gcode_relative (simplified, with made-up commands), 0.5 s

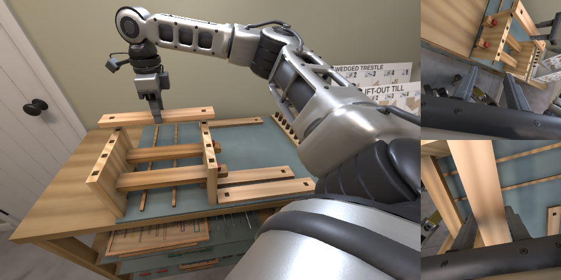R 500 -206 225, 0 -1 -100, 84 -55 0, 46. L 437 163 326, 13 -68 -72, -33 -72 62, 44. Base. Camera 104 -55 461, 57 -51 -64, -66 -75 0

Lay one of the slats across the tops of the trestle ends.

T1 G91 G1 X0.2 Y1.0 Z-6.9 A0.0 B0.0 C0.0 S34.0
